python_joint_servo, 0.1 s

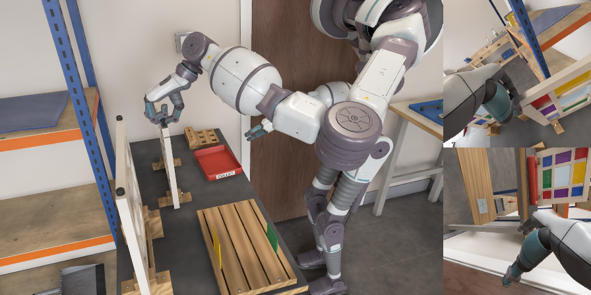R joints -38 6 -5 134 -28 -38 -25, 300 -270 -20, 37 -63 -69, 86 52 -1, 119, tips 21 -14 152, 30 130 154, 6 130 154. L joints 70 49 -58 110 42 -86 59, 717 213 317, 5 1 -100, -99 -13 -5, 0, tips 25 -50 133, 28 -63 135, 9 -55 81. Torso joints 568. Base. Camera 642 1110 774, -9 -85 -53, -99 13 -4
right.servo_j([-0.672, 0.109, -0.083, 2.343, -0.489, -0.659, -0.443])
right.gripper.move(0.119)
right.move_thumb(0.021, -0.014, 0.152)
right.move_index(0.030, 0.130, 0.154)
right.move_middle(0.006, 0.130, 0.154)
left.servo_j([1.218, 0.849, -1.014, 1.926, 0.739, -1.492, 1.024])
left.gripper.move(0.000)
left.move_thumb(0.025, -0.050, 0.133)
left.move_index(0.028, -0.063, 0.135)
left.move_middle(0.009, -0.055, 0.081)
torso.move(0.568)
base.move(0.000, 0.000, 0.000)

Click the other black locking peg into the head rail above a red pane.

right.servo_j([-0.673, 0.105, -0.086, 2.342, -0.494, -0.660, -0.445])
right.move_middle(0.006, 0.130, 0.155)
left.servo_j([1.219, 0.860, -1.004, 1.923, 0.748, -1.490, 1.018])
left.move_thumb(0.030, -0.077, 0.115)
left.move_index(0.034, -0.040, 0.117)
left.move_middle(0.009, -0.055, 0.080)
